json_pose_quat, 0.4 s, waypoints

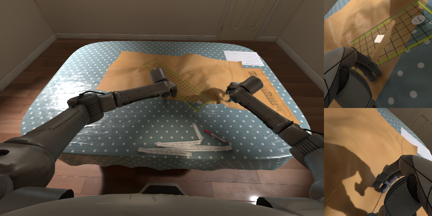R 717 -421 16, 2 -3 -100, 99 -16 2, 48, tips 13 19 134, 25 83 135, 6 83 135, -10 43 71. L 684 -27 21, -10 8 -99, -78 61 13, 65, tips 12 -11 134, 26 -93 135, 7 -91 135, -11 -44 72. Camera 128 2 663, 59 2 -80, 3 -100 0
{"right": {"position": [0.717, -0.421, 0.016], "rotation": [0.017, 0.763, 0.646, -0.004], "gripper": 0.048, "thumb": [0.013, 0.019, 0.134], "index": [0.025, 0.083, 0.135], "middle": [0.006, 0.083, 0.135], "ring": [-0.010, 0.043, 0.071]}, "left": {"position": [0.684, -0.027, 0.021], "rotation": [0.028, 0.437, -0.897, -0.058], "gripper": 0.065, "thumb": [0.012, -0.011, 0.134], "index": [0.026, -0.093, 0.135], "middle": [0.007, -0.091, 0.135], "ring": [-0.011, -0.044, 0.072]}}

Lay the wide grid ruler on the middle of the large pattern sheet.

{"right": {"position": [0.717, -0.421, 0.011], "rotation": [0.019, 0.763, 0.646, -0.002], "thumb": [0.013, 0.019, 0.133]}, "left": {"position": [0.665, -0.018, 0.018], "rotation": [0.031, 0.449, -0.891, -0.064], "gripper": 0.063, "index": [0.026, -0.088, 0.136], "middle": [0.007, -0.091, 0.136]}}
